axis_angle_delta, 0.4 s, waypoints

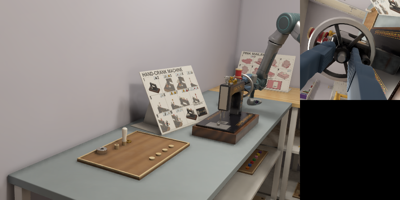R 448 -208 176, 49 87 0, 4 -2 -100, 27. Base. Camera 727 1680 521, 10 -97 -23, -99 -11 5

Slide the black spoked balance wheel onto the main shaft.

position: 0.3 0.8 0.1; rotation: 0.47 -0.59 0.65 0.2; gripper: 2.0
base: 0.0 -0.1 0.0
